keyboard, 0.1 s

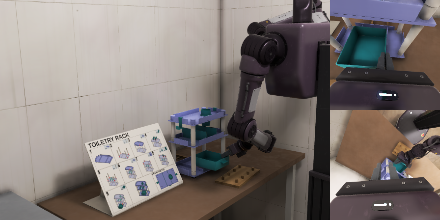R 428 286 1883, -1 100 0, -1 0 -100, 22. L 278 609 1796, -60 58 55, 68 0 73, 2. Base. Camera 685, -1 20 98, 100 3 0

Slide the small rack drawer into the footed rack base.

L> a6 f1 w6 x2
